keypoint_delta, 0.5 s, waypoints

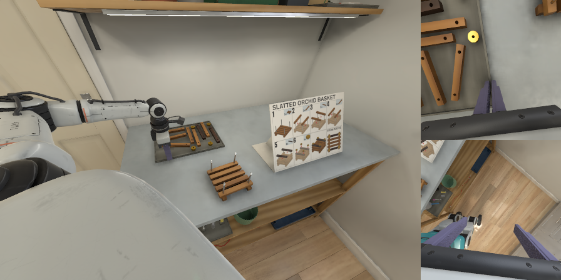R 459 110 -108, 0 100 0, 73 0 -68, 128. L -199 498 468, 0 100 1, 32 1 -95, 6. Base. Head 43 40. Camera 520, 0 64 76, 100 0 0

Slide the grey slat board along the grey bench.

R500500500500500499500500499 L468500424498500503502500492 B500500500
